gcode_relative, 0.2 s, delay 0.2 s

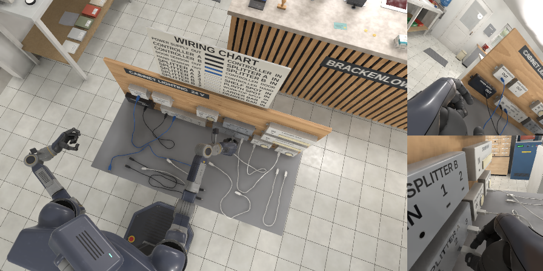R 686 -293 83, 64 -2 -77, 0 -100 3, 0, tips 17 37 123, 16 59 125, 7 45 63, -10 43 56, -22 41 51. L 400 443 180, 33 -93 -14, -94 -34 0, 25, tips 16 -19 107, 17 -74 108, 6 -44 74, -10 -40 66, -21 -39 60. Base. Camera 250 -273 1402, 30 10 -95, 33 -94 0

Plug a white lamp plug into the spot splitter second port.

T1 G91 G1 X2.5 Y1.5 Z-0.5 A-0.1 B0.1 C-0.5 S0.0
T1 M100 (thumb) -1.6 0.1 -0.1
